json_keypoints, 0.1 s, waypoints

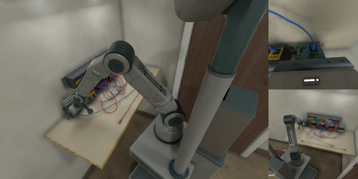R 583 267 47, 48 13 -87, -26 97 -1, 25. Base. Camera -93 442 676, 52 -58 -62, -77 -64 -4
{"arm": {"points": [525.2, 252.2, 150.5, 589.1, 245.7, 46.7, 577.4, 288.9, 46.5]}, "base": [0.0, 0.0, 0.000]}

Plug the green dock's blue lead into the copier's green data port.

{"arm": {"points": [473.1, 239.7, 188.5, 535.8, 223.9, 85.0, 530.3, 268.4, 84.6]}}
